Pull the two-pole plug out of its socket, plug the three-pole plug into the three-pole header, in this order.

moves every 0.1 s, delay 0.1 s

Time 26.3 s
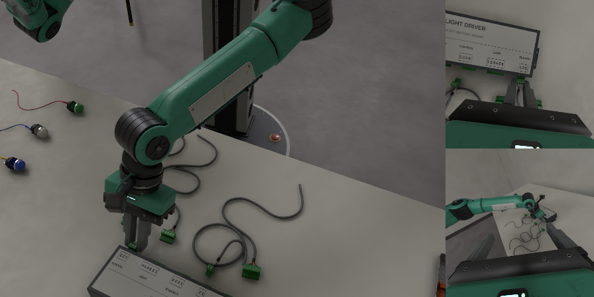C547 R427595429567530432427515434110e374654519 L461668350485594469411500545014e536596430

hold
hold
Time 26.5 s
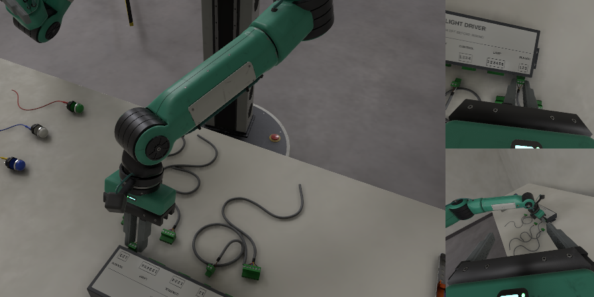C547 R427595429567530432427516434110e374654519 L461668350485594469411500545014e537596430

hold
L501498502500500500514
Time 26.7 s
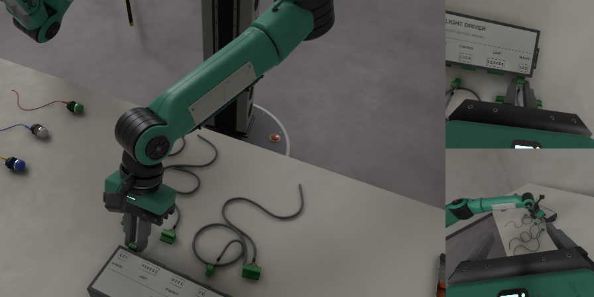C547 R427595429567530432427515434110e374654519 L461668350485594469411500545014e537596430

L501497502500500500515
R501499501 L502488503
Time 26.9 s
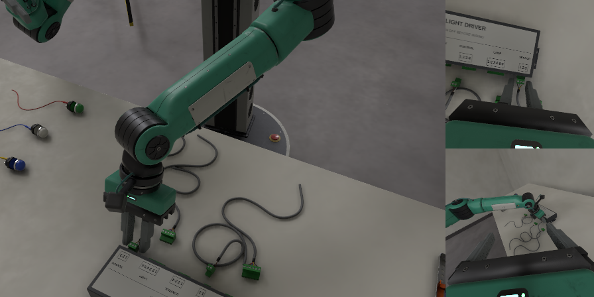C547 R427595429567530433427515434110e374654519 L461668350485594469411501545029e536596430

L503477506501500500513
L506467512
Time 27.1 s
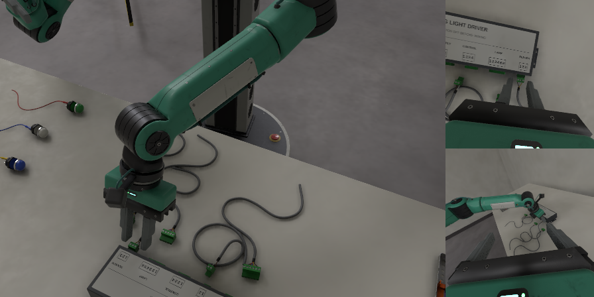C547 R427595429567530433427515434110e374654519 L461664351485594469411501545039e537595430

R501499501 L509462517500500500513
L510463518
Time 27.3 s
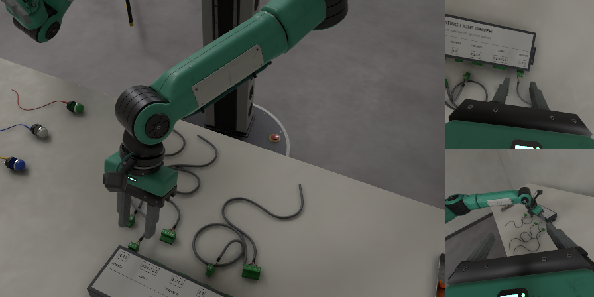C547 R427595429567530432427515434110e374654519 L463655354485594469410501545055e545587429

L509469517500500500506
L506477513e510486500
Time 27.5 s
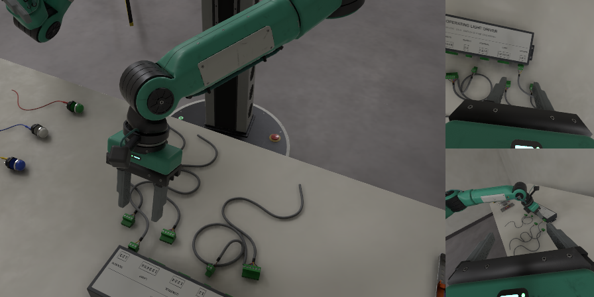C547 R427595429567530432427515434110e374654519 L464649357485594469410501545061e547585429

L504485508e503490500
L502493505
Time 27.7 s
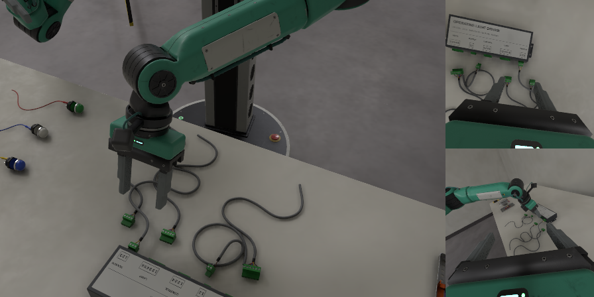C547 R427595429567530432427515434110e374654519 L465645360485594468411501545061e551581429

L502497502
hold
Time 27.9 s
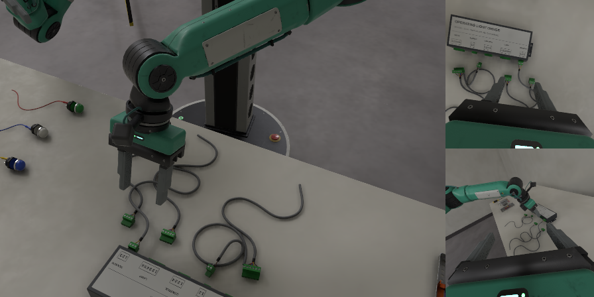C547 R427595429567530433427515434110e374654519 L466644360485594469410501545061e552579429

hold
hold
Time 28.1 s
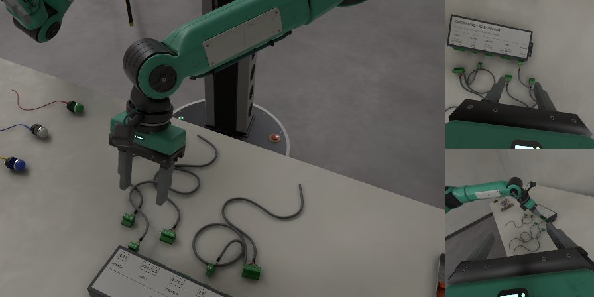C547 R427595429567530433427515434110e374654518 L466644360485594469410501545061e552579429

hold
hold
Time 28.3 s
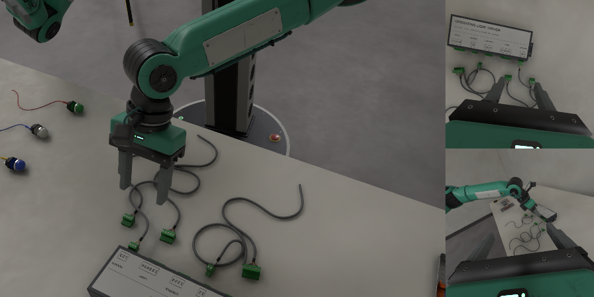C547 R427595429567530433427515434110e374654518 L466644360485594469410501545061e552579429

hold
hold
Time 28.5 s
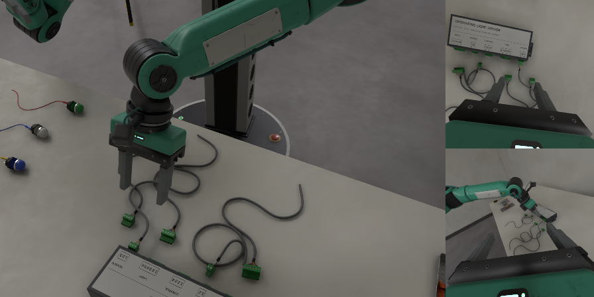C547 R427595429567530433427515434110e374654518 L466644360485594469410501545061e552579429

hold
hold
